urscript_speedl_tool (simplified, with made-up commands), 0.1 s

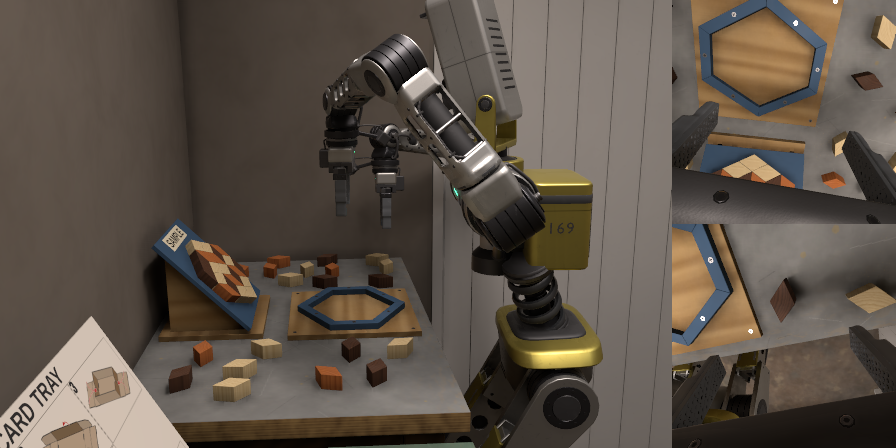R 113 380 1638, -1 99 -16, 2 16 99, 110. L 8 280 1379, 0 100 0, -7 0 -100, 110. Base. Camera 538, -1 23 97, 100 2 0

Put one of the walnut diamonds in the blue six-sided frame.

right: speedl(in_tool([0.017, -0.031, 0.044, -0.12, -0.03, -0.32]), a=5)
right: rq_move(0)
left: speedl(in_tool([0.000, 0.000, 0.000, 0.00, 0.00, 0.00]), a=5)
left: rq_move(0)
set_base([0.000, 0.000, 0.00])
